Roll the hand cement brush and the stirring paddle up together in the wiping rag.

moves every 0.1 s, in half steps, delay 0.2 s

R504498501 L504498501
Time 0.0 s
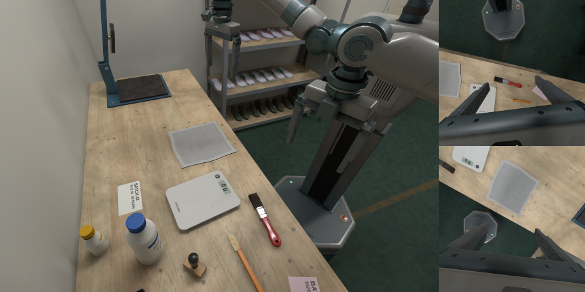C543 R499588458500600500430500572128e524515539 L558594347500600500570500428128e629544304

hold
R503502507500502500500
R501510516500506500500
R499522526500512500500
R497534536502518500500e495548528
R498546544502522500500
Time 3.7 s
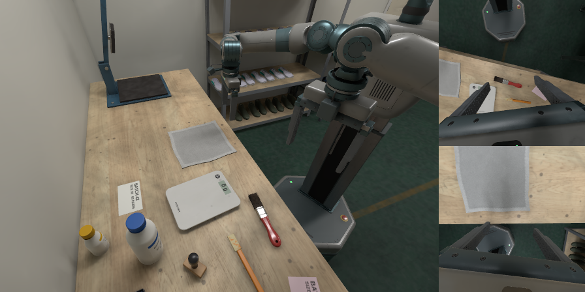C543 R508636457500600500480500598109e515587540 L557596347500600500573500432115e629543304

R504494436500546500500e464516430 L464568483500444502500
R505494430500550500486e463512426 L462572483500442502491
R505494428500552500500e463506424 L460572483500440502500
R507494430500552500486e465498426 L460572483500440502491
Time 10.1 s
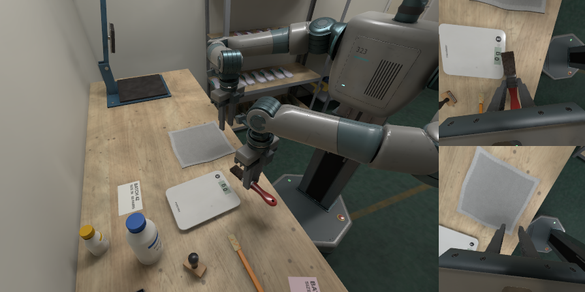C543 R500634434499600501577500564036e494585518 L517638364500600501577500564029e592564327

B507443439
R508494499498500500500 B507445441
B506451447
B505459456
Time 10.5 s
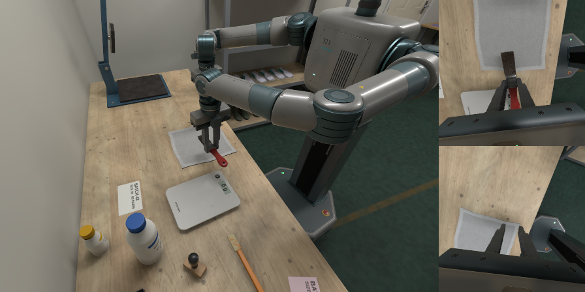C543 R480635480500600500587500549036e490585561 L484638408501600500587500549029e552564356

B504471468
B503484482
hold
L506498491
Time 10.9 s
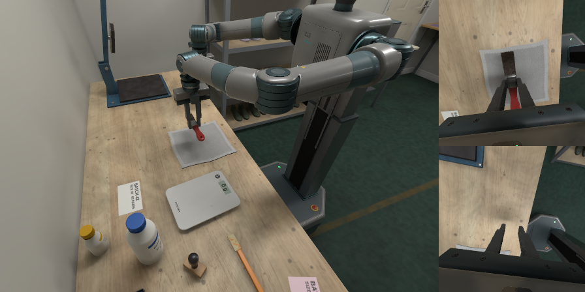C543 R474634506500600499592500540036e492585585 L470638434501600499592500540029e533564375

hold
hold
R498502510
hold
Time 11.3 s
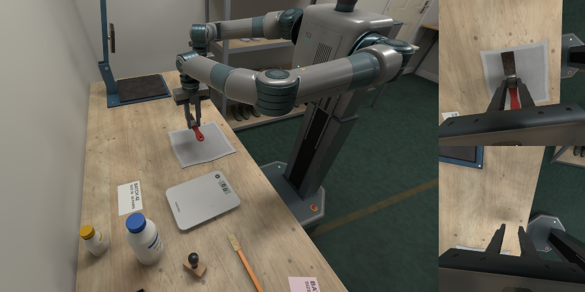C543 R475634504500600500592500540036e492585585 L471638432500600501592500540029e533564375

hold
hold
hold
hold
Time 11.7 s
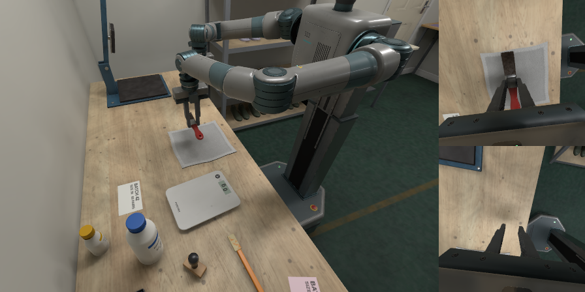C543 R474634505500600500592500540036e492585586 L470638433500600500592500540029e533564375

hold
hold
L518508499
L535522500
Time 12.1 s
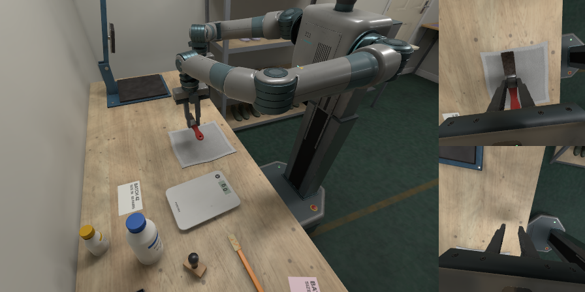C543 R474634505500600500592500540036e492585586 L470638433500600500592500540029e533564375

L557544500
L566560504
L558570505500502500500
L540570503
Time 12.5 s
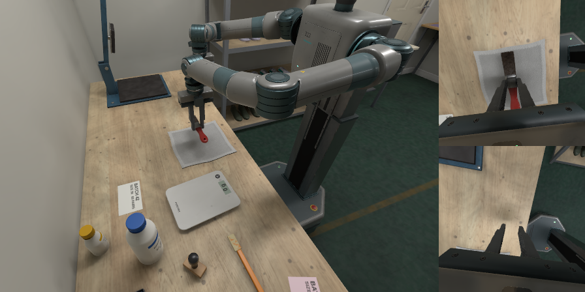C543 R474634505500600500592500540036e492585586 L478644433500600500592500540029e535568371

L522560502
L510544500
L504524499
L504510499500500500510
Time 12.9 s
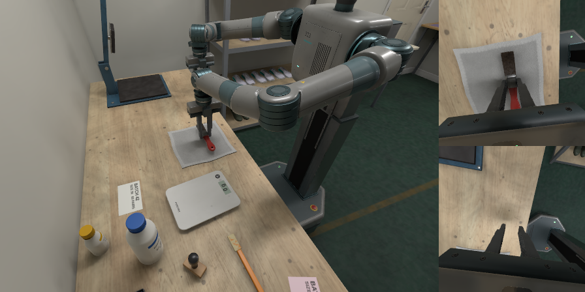C543 R474634505500600500592500540036e492585586 L483655434500600500592500539029e537574369

L504502499500500500508
hold
hold
L502496500
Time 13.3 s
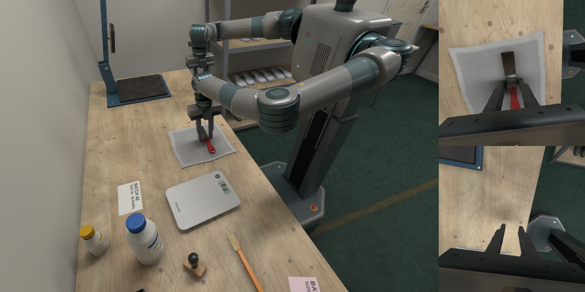C543 R474634505500600500592500540036e492585586 L483657434500600500592500539037e537575370

L502476500
L503454494
L509436471
L519432442500498500504
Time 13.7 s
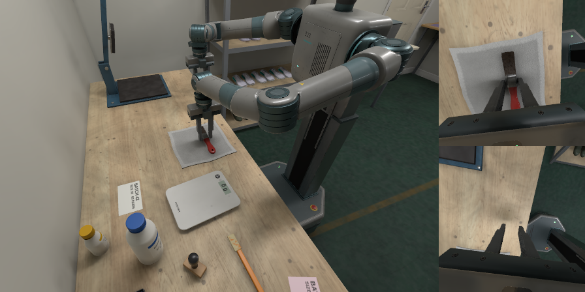C543 R474634505500600500592500540036e492585586 L483654434500600500592500539037e537573369

L529446410
L535466386500498500505
L537480373500498500500
L538486369
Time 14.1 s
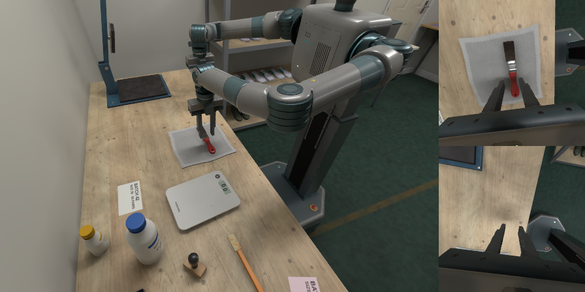C543 R474634505500600500592500540036e492585586 L486644421500600500592500540043e543568358

L538486369500498500500
L538486369500498500504
L538486369500496500500
L540486369e579488435
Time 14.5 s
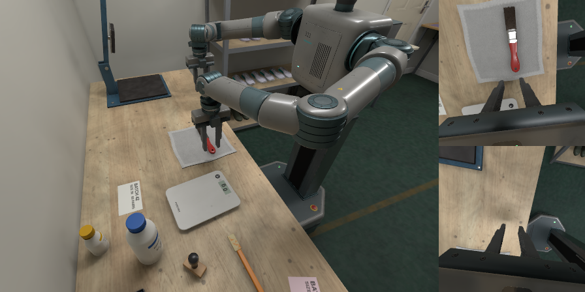C543 R474634505500600500592500540036e492585586 L492642399500600500591500541047e557566343

L538486369e580486439
L538488369500498500504
L538488369
L538486369498496500500
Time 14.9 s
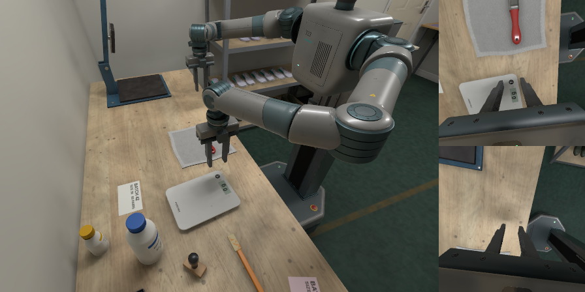C543 R474634505500600500592500540036e492584586 L498640376500600500591500542051e571564332

L538486369
L540488371498498498505
L538486371500498500500
L538486371500498500500
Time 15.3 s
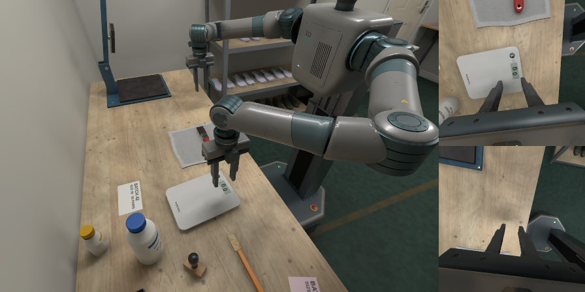C543 R474634505500600500592500540036e492584586 L504638354500600500590500544056e584563325

L538486369
L538486369498498500504e546490482
L538486369498496500500
R502498500 L537488373
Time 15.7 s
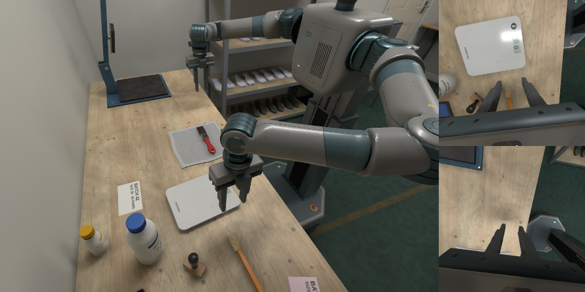C543 R474634505500600500592500540036e492584586 L510636331500600500590500545060e595562320

L537498377
L535514386500498500500
L525534417
L515546452498498500503
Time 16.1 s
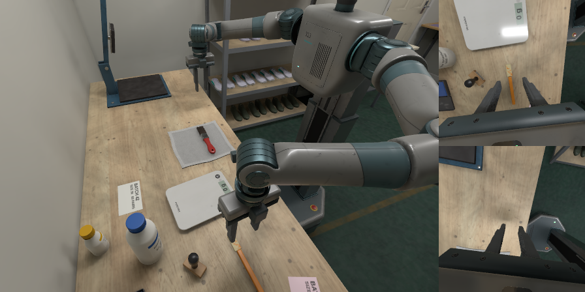C543 R474634505500600500592500540036e492585586 L515636312500600500589500546060e600562318

L508536481
L503520494
hold
hold
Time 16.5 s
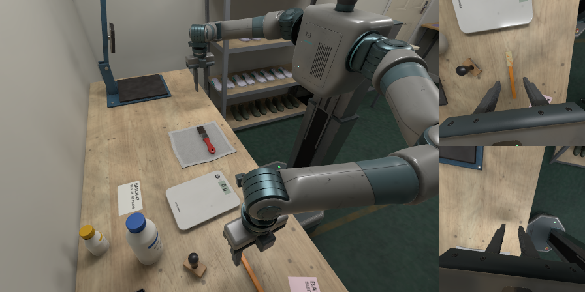C543 R474634504500600500592500540036e492585586 L517643304500600500588500547063e601565318

hold
hold
L502498502
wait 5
L501498504
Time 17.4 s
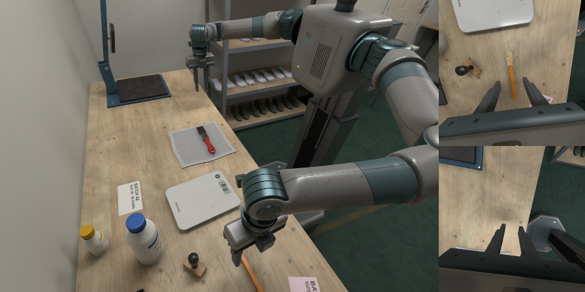C543 R474634504500600500592500540036e492585586 L517643304500600500588500547063e601565318

hold
hold
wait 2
L502518502
L502540500
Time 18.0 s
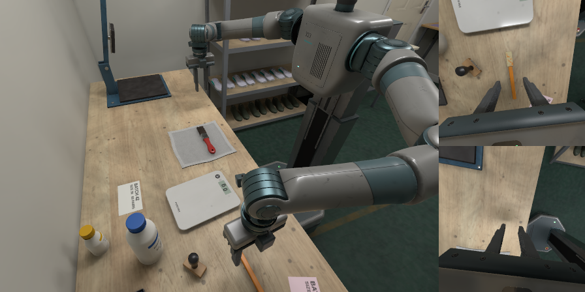C543 R474634504500600500592500540036e492585586 L517643304500600500588500547063e601565318

L502564500
L502570500
L502564502
L502548502
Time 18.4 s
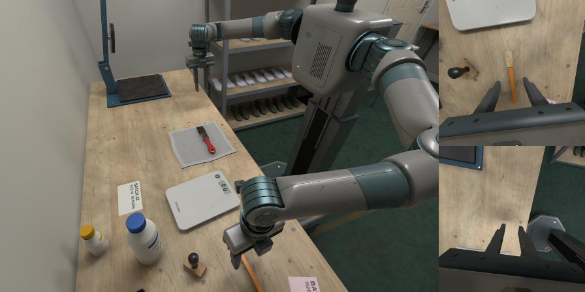C543 R474634504500600500592500540036e492585586 L517652304501600500588500547063e600569319

L502528502
hold
hold
hold
